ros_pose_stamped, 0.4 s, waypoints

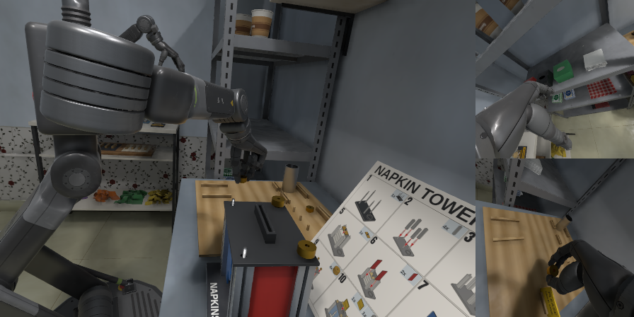R 365 -306 148, 0 0 -100, 89 45 0, 17, tips 15 30 124, 24 61 125, 6 63 125, -10 43 56, -22 42 51. L 339 426 400, 0 0 -100, -100 0 0, 96, tips 15 12 123, 21 -106 124, 4 -106 125, -13 -107 122, -28 -104 102. Base. Camera 39 -859 399, 46 83 -30, 88 -46 9
right_pose: {position: {x: 0.3645, y: -0.3063, z: 0.1482}, orientation: {x: -0.523, y: -0.852, z: -0.001, w: 0.001}}
right_gripper: {position: 0.0169}
right_thumb: {thumb_x: 0.0155, thumb_y: 0.0298, thumb_z: 0.1237}
right_index: {index_x: 0.0243, index_y: 0.0610, index_z: 0.1252}
right_middle: {middle_x: 0.0058, middle_y: 0.0625, middle_z: 0.1249}
right_ring: {ring_x: -0.0098, ring_y: 0.0429, ring_z: 0.0557}
right_little: {little_x: -0.0218, little_y: 0.0421, little_z: 0.0507}
left_pose: {position: {x: 0.3388, y: 0.4256, z: 0.4000}, orientation: {x: -0.707, y: 0.707, z: 0.000, w: 0.000}}
left_gripper: {position: 0.0960}
left_thumb: {thumb_x: 0.0150, thumb_y: 0.0120, thumb_z: 0.1231}
left_index: {index_x: 0.0211, index_y: -0.1056, index_z: 0.1242}
left_middle: {middle_x: 0.0040, middle_y: -0.1062, middle_z: 0.1253}
left_ring: {ring_x: -0.0126, ring_y: -0.1069, ring_z: 0.1215}
left_little: {little_x: -0.0282, little_y: -0.1044, little_z: 0.1022}
base: {forward: 0.0000, left: 0.0000, turn_left: 0.000}

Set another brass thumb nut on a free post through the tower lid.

right_pose: {position: {x: 0.3107, y: -0.3938, z: 0.1827}, orientation: {x: -0.530, y: -0.848, z: 0.000, w: 0.003}}
right_gripper: {position: 0.0023}
right_thumb: {thumb_x: 0.0162, thumb_y: 0.0449, thumb_z: 0.1190}
right_index: {index_x: 0.0227, index_y: 0.0524, index_z: 0.1223}
right_middle: {middle_x: 0.0063, middle_y: 0.0545, middle_z: 0.1217}
right_ring: {ring_x: -0.0099, ring_y: 0.0432, ring_z: 0.0556}
right_little: {little_x: -0.0215, little_y: 0.0421, little_z: 0.0507}
left_pose: {position: {x: 0.3383, y: 0.4256, z: 0.4002}, orientation: {x: -0.708, y: 0.707, z: 0.001, w: 0.001}}
base: {forward: -0.0001, left: 0.0001, turn_left: 0.000}
